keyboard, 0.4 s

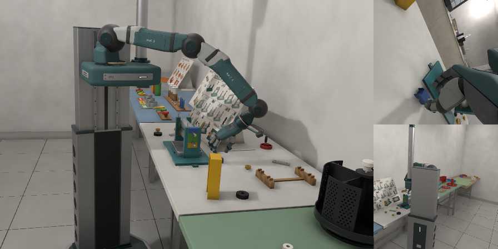R 173 484 1395, -11 92 38, -96 0 -27, 35, tips 15 22 125, 21 72 125, 4 72 125. Base. Camera 1389, 2 26 96, 100 -6 0

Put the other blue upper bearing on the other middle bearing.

> f27 x3 thumb 0 1 0 index 0 -1 0 middle 0 1 0
